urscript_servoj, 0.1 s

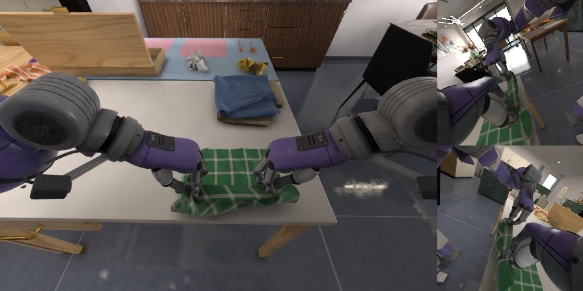R joints 87 72 -56 140 101 -58 -14, 326 -106 944, -8 13 -99, 22 97 11, 0, tips 12 57 117, 22 48 123, 5 61 128, -12 49 122. L joints 84 57 -52 140 90 -66 -1, 325 54 944, -9 -12 -99, -21 97 -10, 0, tips 16 -39 124, 22 -54 127, 1 -51 126, -12 -47 122. Torso joints 372. Base. Head 0 50. Camera 181 0 1247, 64 0 -77, 0 -100 0
servoj([1.5159, 1.2503, -0.9691, 2.4425, 1.7616, -1.0145, -0.2405]) # right
rq_move(255) # right
set_thumb([0.012, 0.057, 0.117]) # right
set_index([0.022, 0.048, 0.123]) # right
set_middle([0.005, 0.061, 0.128]) # right
set_ring([-0.012, 0.049, 0.122]) # right
servoj([1.4712, 0.9937, -0.9068, 2.4497, 1.5664, -1.1466, -0.0092]) # left
rq_move(255) # left
set_thumb([0.016, -0.039, 0.124]) # left
set_index([0.022, -0.054, 0.127]) # left
set_middle([0.001, -0.051, 0.126]) # left
set_ring([-0.012, -0.047, 0.122]) # left
set_torso([0.372])
set_base([0.000, 0.000, 0.0000])
set_head([-0.0015, 0.8721])

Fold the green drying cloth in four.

servoj([1.4921, 1.2483, -0.9831, 2.4499, 1.7744, -1.0261, -0.2775]) # right
set_thumb([0.019, 0.073, 0.106]) # right
set_index([0.020, 0.035, 0.116]) # right
set_middle([0.005, 0.043, 0.120]) # right
servoj([1.4456, 0.9994, -0.9209, 2.4599, 1.5788, -1.1483, -0.0381]) # left
set_thumb([0.020, -0.075, 0.104]) # left
set_index([0.018, -0.026, 0.113]) # left
set_middle([0.005, -0.039, 0.119]) # left
set_head([0.0004, 0.8694])
